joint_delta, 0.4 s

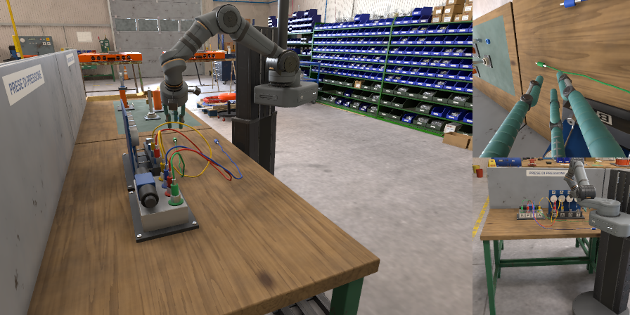R joints 67 50 51 82 -58 70 -35, -207 -435 120, -43 34 -84, 89 28 -35, 36. Torso joints 752. Base. Camera 718 -1232 432, -57 74 -36, 80 61 -1

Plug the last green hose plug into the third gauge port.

R498467640474326555584500 B500500500
